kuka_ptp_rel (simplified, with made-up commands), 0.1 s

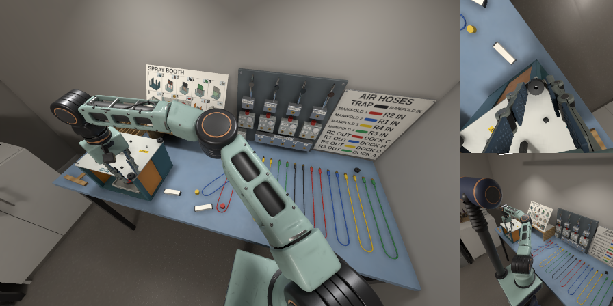R joints -42 73 83 58 -72 93 -148, 233 607 217, 0 0 -100, -93 38 0, 35. Torso joints 434. Base. Head 15 49. Camera -5 156 728, 64 18 -75, 27 -96 0

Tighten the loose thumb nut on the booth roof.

PTP_REL {A1 -0.02, A2 0.02, A3 -0.02, A4 -0.07, A5 0.01, A6 0.00, A7 -0.05}
